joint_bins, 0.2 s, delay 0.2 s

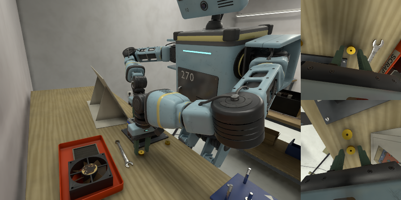R joints 91 56 -116 134 61 -70 -8, 271 -233 23, 0 0 -100, 100 4 0, 37. L joints 84 24 -98 103 -109 79 -6, 387 69 24, 0 0 -100, 100 3 0, 37. Torso joints 504. Base. Camera 628 527 432, -47 -82 -34, -88 47 8

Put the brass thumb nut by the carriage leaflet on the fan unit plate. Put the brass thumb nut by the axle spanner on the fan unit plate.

127 128 128 128 127 128 128 86 127 128 128 128 127 128 128 86 128 128 128 128
